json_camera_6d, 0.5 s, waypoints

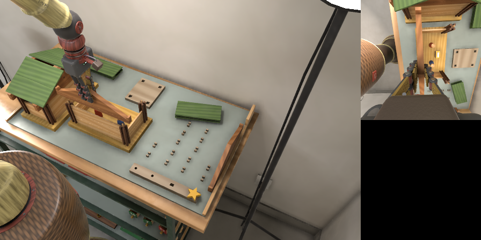R -319 -91 1083, -1 64 77, 45 -68 57, 16. Base. Camera 1025, 0 -63 -77
{"arm": {"position": [-0.319, -0.091, 1.083], "rotation": [-0.892, -0.352, 0.285, 0.453, -0.683, 0.573], "gripper": 0.016}, "base": [0.000, 0.000, 0.000]}

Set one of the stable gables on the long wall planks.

{"arm": {"position": [-0.320, -0.077, 1.097], "rotation": [-0.892, -0.352, 0.284, 0.452, -0.686, 0.569], "gripper": 0.000}, "base": [0.000, 0.000, 0.000]}
